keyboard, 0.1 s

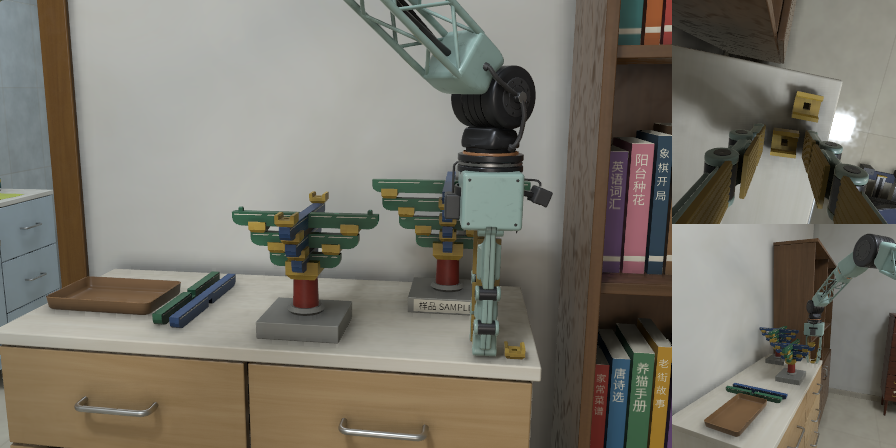R 213 350 956, -1 100 0, -13 0 -99, 45. Camera 378, 0 19 98, 100 1 0

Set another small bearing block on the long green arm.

-
